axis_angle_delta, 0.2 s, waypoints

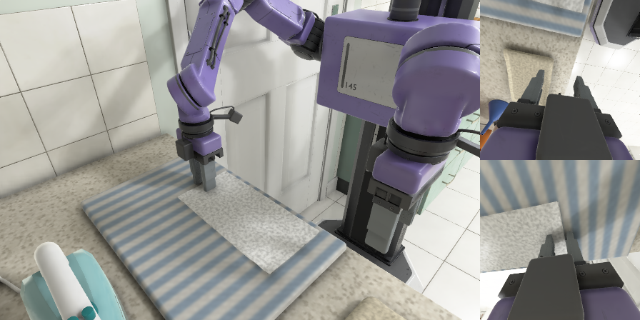R 574 -130 35, 0 3 -100, -1 -100 -3, 27. L 534 250 142, 0 -1 -100, -100 -1 0, 60. Camera 887 349 459, -55 -63 -55, -74 67 -3

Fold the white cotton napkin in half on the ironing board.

right position: 0.0 0.0 -0.3; rotation: -0.26 -0.75 0.60 0.1
left position: 0.0 0.0 0.0
